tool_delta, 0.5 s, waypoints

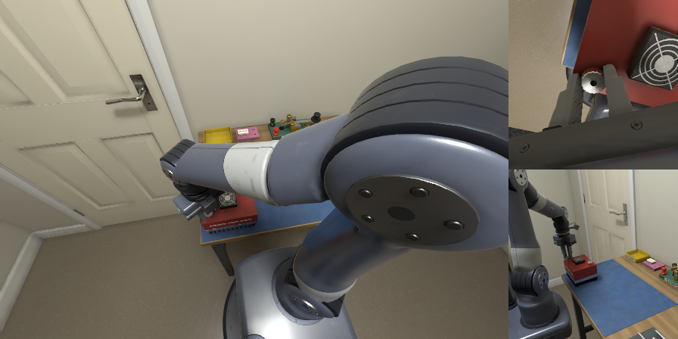R -130 512 238, 0 100 1, 71 -1 71, 25. Base. Camera 624, 0 80 60, 100 0 0

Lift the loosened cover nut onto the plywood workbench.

R504518470500500565494 B500500500
